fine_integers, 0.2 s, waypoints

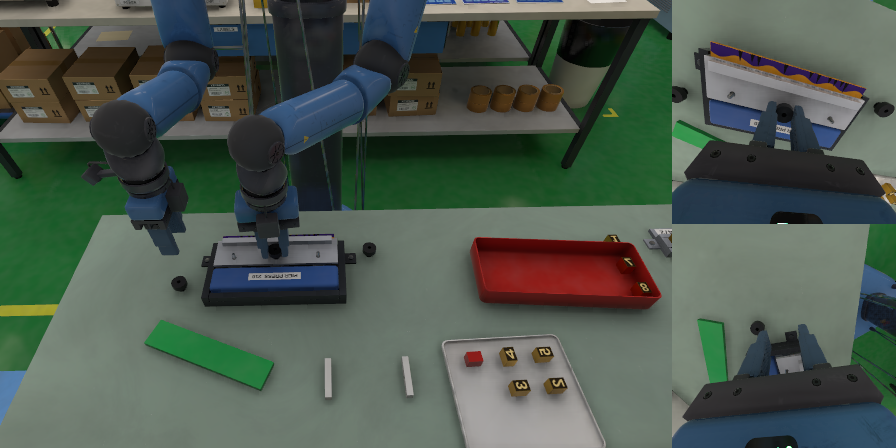R 425 -218 82, 0 0 -100, -100 -2 0, 40. L 434 -42 65, 0 0 -100, -12 99 0, 23. Base. Camera 889 68 631, -67 0 -74, 0 100 0
42456,-21762,8217,22435,-21982,61,4005,43375,-4204,6537,-1816,31353,-56,2301,0,0,0

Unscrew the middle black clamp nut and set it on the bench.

42436,-21798,8217,22447,-21978,56,4005,43390,-4207,6604,-9792,29831,-48,1,-4,-4,-3
